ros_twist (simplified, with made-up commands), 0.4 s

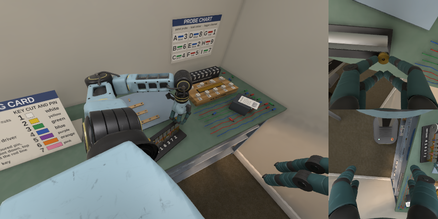R 282 -43 406, 0 0 -100, 0 100 0, 112, tips 19 -66 131, 19 66 131, -19 66 131, -19 -66 131. L 352 345 142, 1 -8 -100, 97 23 0, 19, tips 18 18 131, 19 -18 131, -19 -6 128, -19 8 129. Base. Head 59 47. Camera 94 69 618, 35 58 -73, 86 -51 0

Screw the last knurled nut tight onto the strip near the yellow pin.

right_twist: {linear: {x: 0.000, y: 0.000, z: 0.000}, angular: {x: 0.00, y: 0.00, z: 0.00}}
right_gripper: {position: 0.112}
right_thumb: {thumb_x: 0.000, thumb_y: 0.000, thumb_z: 0.000}
right_index: {index_x: 0.000, index_y: 0.000, index_z: 0.000}
right_middle: {middle_x: 0.000, middle_y: 0.000, middle_z: 0.000}
right_ring: {ring_x: 0.000, ring_y: 0.000, ring_z: 0.000}
left_twist: {linear: {x: -0.034, y: 0.017, z: 0.000}, angular: {x: 0.01, y: 0.00, z: -2.14}}
left_gripper: {position: 0.004}
left_thumb: {thumb_x: 0.000, thumb_y: 0.000, thumb_z: 0.000}
left_index: {index_x: 0.000, index_y: 0.000, index_z: 0.000}
left_middle: {middle_x: 0.000, middle_y: -0.002, middle_z: 0.000}
left_ring: {ring_x: 0.000, ring_y: 0.003, ring_z: -0.002}
cmd_vel: {linear: {x: 0.000, y: 0.000}, angular: {z: 0.000}}
head: {pan: 0.00, tilt: 0.00}
